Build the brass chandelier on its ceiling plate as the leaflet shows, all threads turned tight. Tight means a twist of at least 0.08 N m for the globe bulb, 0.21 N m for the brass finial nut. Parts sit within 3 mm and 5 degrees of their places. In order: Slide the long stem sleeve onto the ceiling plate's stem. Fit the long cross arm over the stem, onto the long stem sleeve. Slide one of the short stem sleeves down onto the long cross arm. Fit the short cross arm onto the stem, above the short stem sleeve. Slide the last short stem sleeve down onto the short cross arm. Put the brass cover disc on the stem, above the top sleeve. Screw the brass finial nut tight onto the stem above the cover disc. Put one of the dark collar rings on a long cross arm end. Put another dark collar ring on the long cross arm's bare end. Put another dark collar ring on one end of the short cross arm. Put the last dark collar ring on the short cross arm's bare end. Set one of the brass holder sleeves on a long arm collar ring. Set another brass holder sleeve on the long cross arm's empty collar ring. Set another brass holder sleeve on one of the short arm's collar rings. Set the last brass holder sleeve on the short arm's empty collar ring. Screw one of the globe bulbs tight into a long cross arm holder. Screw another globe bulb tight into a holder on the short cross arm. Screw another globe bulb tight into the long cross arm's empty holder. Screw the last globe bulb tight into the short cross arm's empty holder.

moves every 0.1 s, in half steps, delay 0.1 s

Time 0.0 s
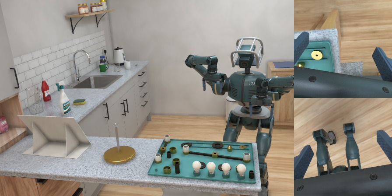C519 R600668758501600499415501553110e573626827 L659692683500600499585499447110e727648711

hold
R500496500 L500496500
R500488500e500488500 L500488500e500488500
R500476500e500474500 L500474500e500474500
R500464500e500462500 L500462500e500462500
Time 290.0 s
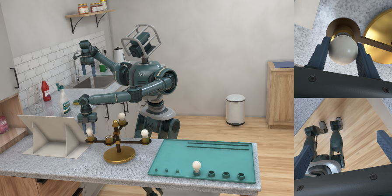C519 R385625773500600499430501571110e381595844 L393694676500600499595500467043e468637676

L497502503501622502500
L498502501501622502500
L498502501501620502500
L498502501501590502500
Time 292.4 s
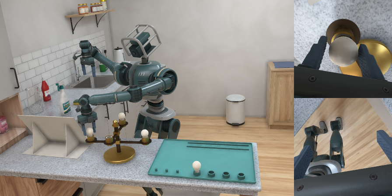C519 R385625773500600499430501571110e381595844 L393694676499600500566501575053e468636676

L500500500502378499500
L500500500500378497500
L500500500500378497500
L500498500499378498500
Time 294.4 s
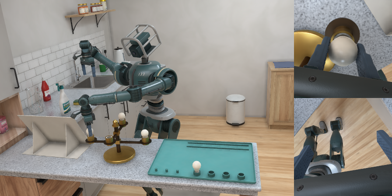C519 R385625773500600499430501571110e381595844 L393695676500600499489501599043e468636676

L498502501501622502500
L498502501501622502500
L500502500501622502500
L500502500501622502500
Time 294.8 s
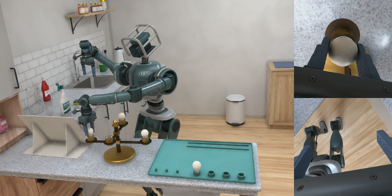C519 R385625773500600499430501571110e381595844 L393695676500600499570500571043e468636676

L499502498501622502500
L499502498500622503500
L497502500500622503500
L497502500500622503500
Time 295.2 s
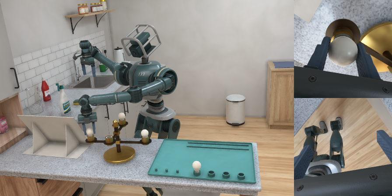C519 R385625773500600499430501571110e381595844 L393695676500600500600500491043e468637676

L497502500500624503500
L497502500500624503500
L497502500501622504500
L497502500501622504500
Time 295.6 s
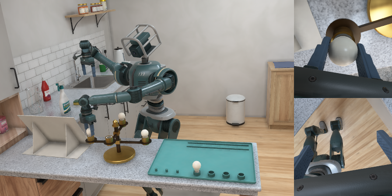C519 R385625773500600499430501571110e381595844 L394695676500600499556499417043e468637676

L497502500501592502500
L497502500501544502500
hold
hold
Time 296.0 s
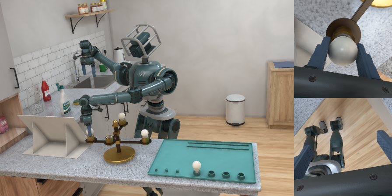C519 R385625773500600499430501571110e381595844 L394695676500600499517499401043e468637676

L500500500500500500500
hold
hold
hold
L499500498500500500510
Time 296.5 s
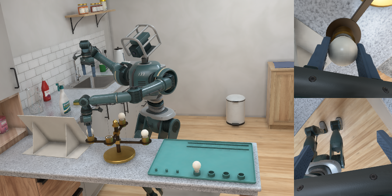C519 R385625773500600499430501571110e381595844 L394695676500600499517499401043e468637676

hold
L500500500
hold
L500500500500494500500
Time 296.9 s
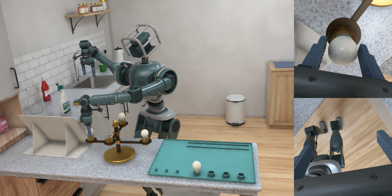C519 R385625773500600499430501571110e381595844 L393695676500600499517499401053e468637676

L498500501503454500500
L498500501503408500500
L498502501502384499500
L500502500500378497500
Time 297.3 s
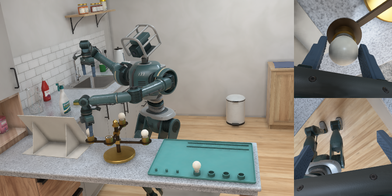C519 R385625773500600499430501571110e381595844 L393695676500600500565500424053e468638676

L500500500500376497500
L500500500499376498500
L500500500500378500500
L500500500500378500500
